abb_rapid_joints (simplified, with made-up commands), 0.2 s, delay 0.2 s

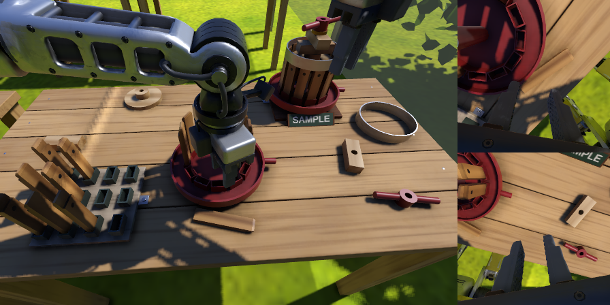R joints 109 45 -90 92 105 -103 19, 458 -219 288, 0 1 -100, 51 -86 -1, 25. L joints 98 15 -97 107 -83 83 26, 349 -8 147, 0 0 -100, -91 -41 0, 36. Torso joints 416. Base. Head -3 49. Camera 118 -5 466, 65 -4 -76, -6 -100 0
T_ROB_R: MoveAbsJ [109.4,45.1,-89.6,92.5,104.9,-103.1,18.7], v10, fine, tool0;
T_ROB_R: g_MoveTo 25.1;
T_ROB_L: MoveAbsJ [98.5,14.6,-97.3,107.5,-83.4,82.7,26.1], v10, fine, tool0;
T_ROB_L: g_MoveTo 36.0;
Set_torso [416.3];
Set_base [0.0,0.0,0.0];
Set_head [-3.4,49.1];

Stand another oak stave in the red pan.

T_ROB_L: MoveAbsJ [94.8,12.1,-100.1,109.2,-88.8,80.0,13.9], v150, fine, tool0;
Set_base [0.2,0.0,0.0];
Set_head [-3.6,49.1];
